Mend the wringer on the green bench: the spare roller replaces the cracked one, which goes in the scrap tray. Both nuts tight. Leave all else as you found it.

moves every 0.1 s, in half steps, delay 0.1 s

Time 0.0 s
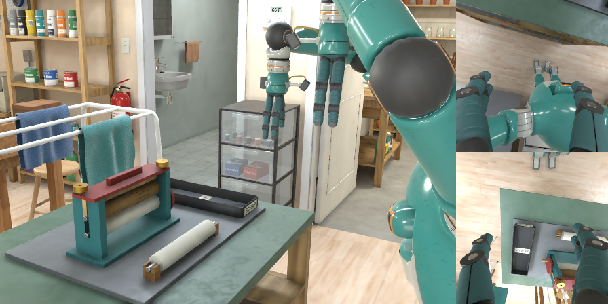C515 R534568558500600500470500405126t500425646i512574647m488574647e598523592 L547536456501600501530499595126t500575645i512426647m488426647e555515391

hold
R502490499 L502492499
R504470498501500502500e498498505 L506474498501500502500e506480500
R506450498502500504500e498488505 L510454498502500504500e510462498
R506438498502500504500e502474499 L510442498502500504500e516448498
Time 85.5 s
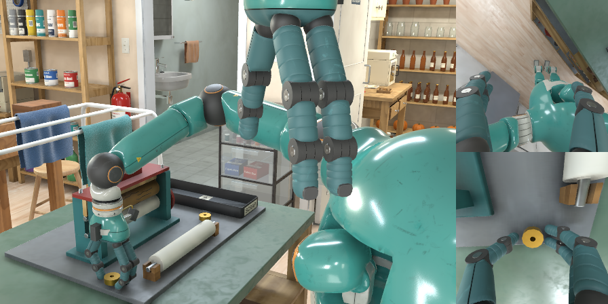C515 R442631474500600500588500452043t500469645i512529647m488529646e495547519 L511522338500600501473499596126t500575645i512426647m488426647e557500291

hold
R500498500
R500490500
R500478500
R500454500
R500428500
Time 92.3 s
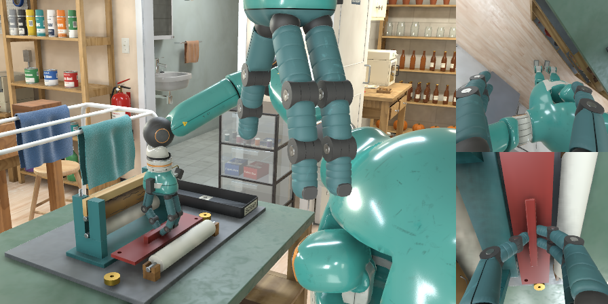C515 R462624517500600500587500451007t500488645i512513646m488513646e528532534 L510522338500600501473499596126t500575645i512426647m488426647e557500291

R500526500
R500514500
R502504499
hold
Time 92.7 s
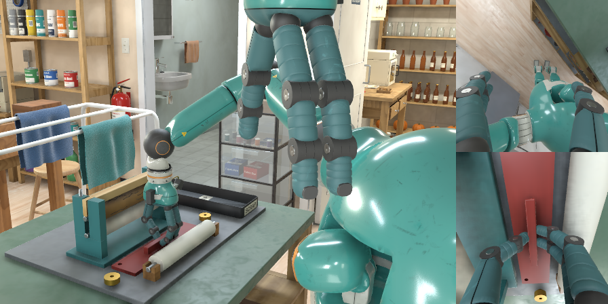C515 R462629517500600500587500451007t500488645i512513646m488513646e525534534 L511522338500600501473499596126t500575645i512426647m488426647e557500291

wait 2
R500502500t500517492i500486494m500487494
Rt500499500i500499500m500499500
Rt500498500i500501500m500501500
Rt500498500i500503500m500503500
Rt500497500i500504500m500504500
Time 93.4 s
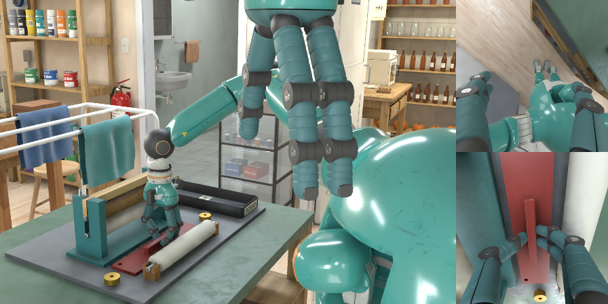C515 R462629517500600500587500451012t500485645i512514647m488514646e525534534 L511522338500600501473499596126t500575645i512426647m488426647e557500291

Rt500493500i500507500m500507500
Rt500493500
Ri500504500m500503500
Rm500501500
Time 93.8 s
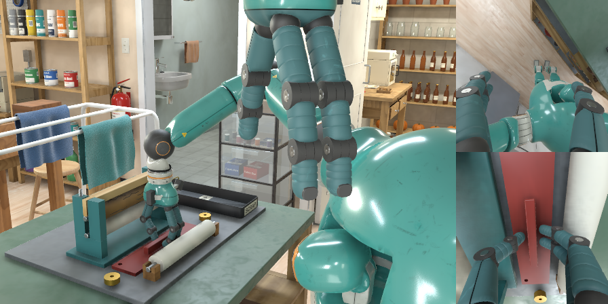C515 R462629517500600500587500451024t500479645i512520647m488520646e525534534 L511522338500600501473499596126t500575645i512426647m488426647e557500291

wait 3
R500492500
R500482500
R498462501
R498438501
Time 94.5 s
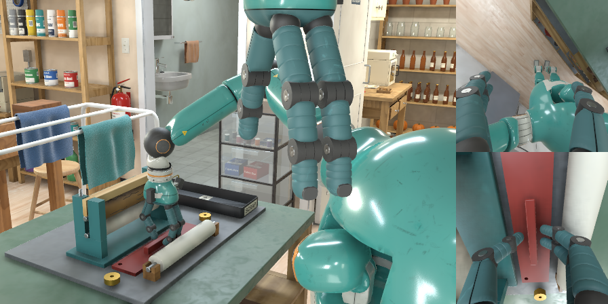C515 R462627517500600500587500451026t500478645i512521647m488521646e526533534 L511522338500600501473499596126t500575645i512426647m488426647e557500291

R498416501
R497404502e527490503
R497398502
R496398500
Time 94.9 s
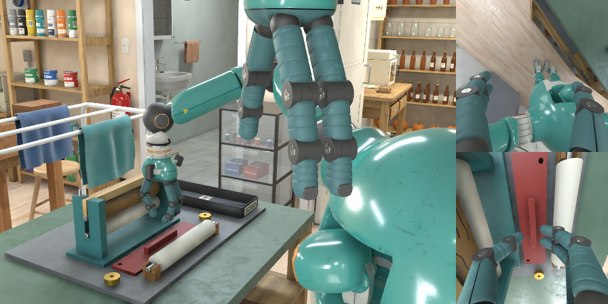C515 R462611517500600500587500451026t500478645i512521647m488521646e531530534 L511522338500600501473499596126t500575645i512426647m488426647e557500291

R491398505
R481400511
R462418522
R436442534
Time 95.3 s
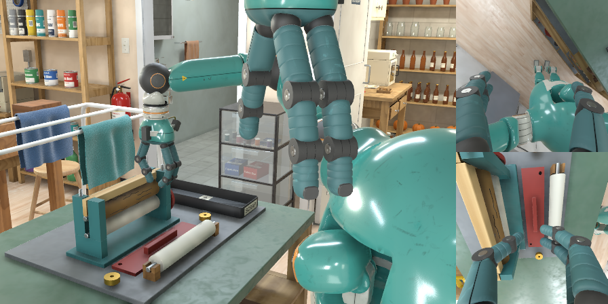C515 R460589518500600500587500451026t500478645i512521647m488521646e533529534 L511521338500600501473499596126t500575645i512426647m488426647e557500291

R422470541
R421490542
R436498534
R462500522
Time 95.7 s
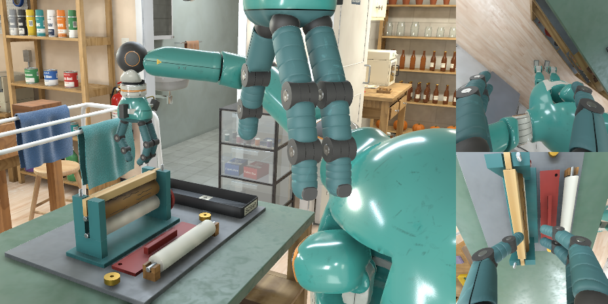C515 R445580526500600500587499451026t500478645i512521647m488521646e518533531 L510522338500600501473499596126t500575645i512426647m488426647e557500291

R481500511
R491502505
R495502503
hold
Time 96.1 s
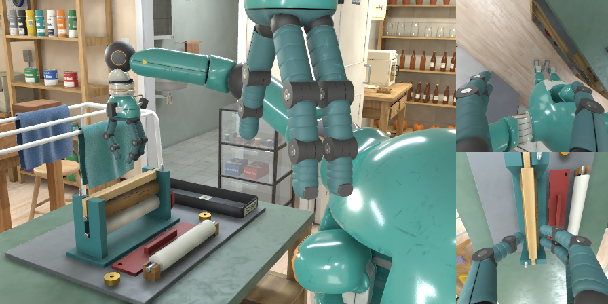C515 R439580529500600500587500451026t500478645i512521647m488521646e513535529 L511521338500600501473499596126t500575645i512426647m488426647e557500291

hold
hold
R500510500t500496500i500504500m500505500
R500524500t500494500i500506500m500506500
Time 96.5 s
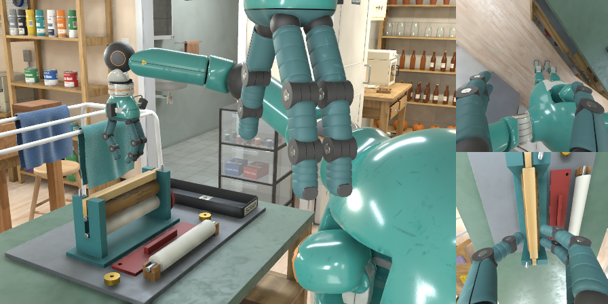C515 R439581530500600500587500451026t500478645i512521647m488521646e512535528 L511522338500600501473499596126t500575645i512426647m488426647e557500291

R500542500
R498556501
R498560501
R500554500
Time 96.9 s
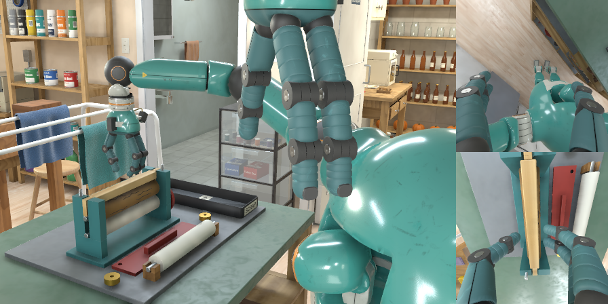C515 R439591530500600500587500451037t500472645i512527647m488526646e513536529 L511522338500600501473499596126t500575645i512426647m488426647e557500291

R502540499
R500526500
R501514502
hold
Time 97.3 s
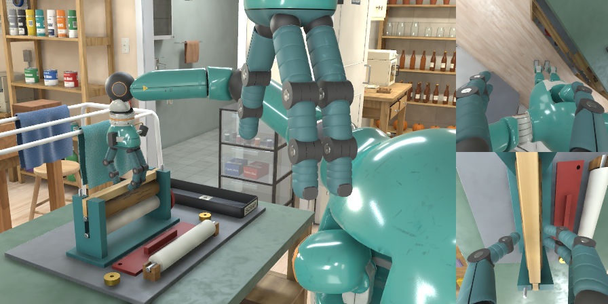C515 R439598530500600500587500451038t500472645i512527647m488527646e513537530 L511522338500600501473499596126t500575645i512426647m488426647e557500291

R500500500
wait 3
Rt500505500i500495500m500495500
hold
Rt500505500i500495500
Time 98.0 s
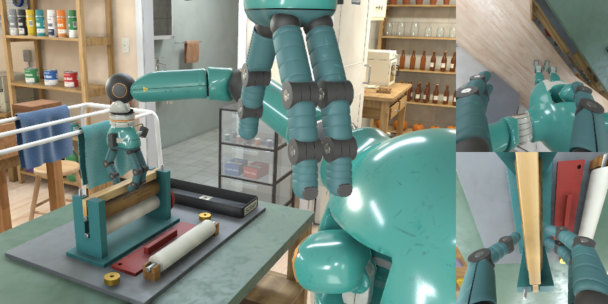C515 R439599530500600500587500451034t500474645i512525647m488525646e513537530 L511522338500600501473499596126t500575645i512426647m488426647e557500291

Rt500505500i500495500m500495500
Rt500505500i500495500m500496500
Rt500505500i500495500m500496500
Rt500505500i500495500m500495500
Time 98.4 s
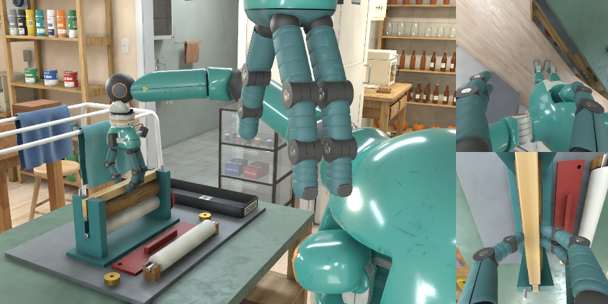C515 R439598530500600500587500451023t500480645i512519647m488520646e513537530 L511522338500600501473499596126t500575645i512426647m488426647e557500291

Rt500501500i500499500m500499500
Rt500513495i500490496m500491497
Rt500525487i500481491m500481492
Rt500533481i500474488m500474488
hold
R500492500i500474488m500474488
